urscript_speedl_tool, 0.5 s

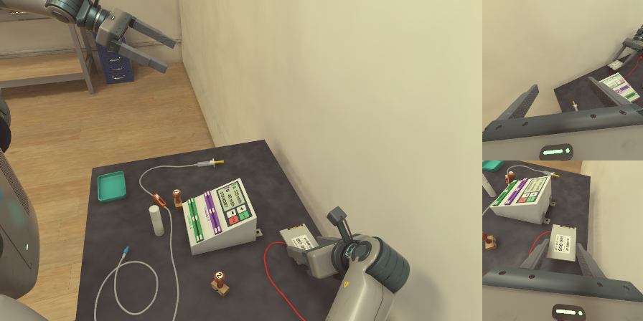R 155 637 474, -25 71 66, 94 0 35, 69. L -201 324 870, 87 50 5, -1 11 -99, 128. Base. Camera 708, 0 62 78, 100 0 0

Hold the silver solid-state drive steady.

speedl(in_tool([-0.140, -0.007, -0.101, 0.00, 0.00, -0.01]), a=5) # right
rq_move(137) # right
speedl(in_tool([0.000, 0.001, 0.000, 0.00, 0.00, 0.00]), a=5) # left
rq_move(0) # left
set_base([0.000, 0.000, 0.000])
